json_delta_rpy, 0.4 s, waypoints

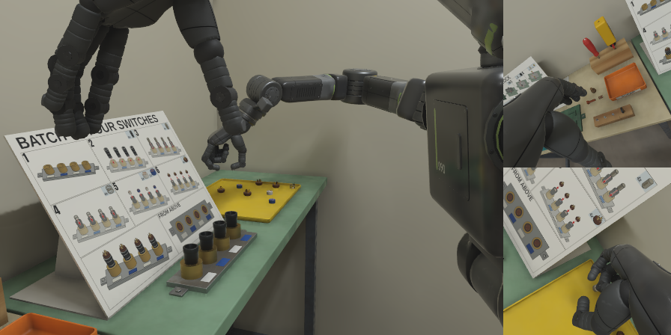R 526 -297 110, 0 0 -100, 95 30 0, 14, tips 18 26 107, 18 67 107, 6 44 74, -10 40 66, -22 39 59. L 439 370 311, 0 0 -100, -100 0 0, 96, tips 15 12 123, 21 -106 124, 4 -106 125, -13 -107 122, -28 -104 102. Base. Camera 325 672 343, 13 -97 -22, -99 -13 -2

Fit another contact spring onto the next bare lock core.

{"right": {"position": {"x": 71.5, "y": -84.7, "z": -12.5}, "rotation": {"roll": -0.1, "pitch": -0.1, "yaw": 26.6}, "grip": 0.14, "thumb": {"thumb_x": 0.0, "thumb_y": -0.4, "thumb_z": 0.0}, "index": {"index_x": 0.0, "index_y": -0.1, "index_z": -0.1}, "middle": {"middle_x": 0.0, "middle_y": 0.1, "middle_z": 0.2}, "ring": {"ring_x": 0.0, "ring_y": 0.0, "ring_z": 0.1}, "little": {"little_x": 0.2, "little_y": -0.1, "little_z": -0.3}}, "left": {"position": {"x": 0.0, "y": -0.1, "z": 0.1}}, "base": {"forward": 0.2, "left": 0.1, "turn_left": 0.0}}
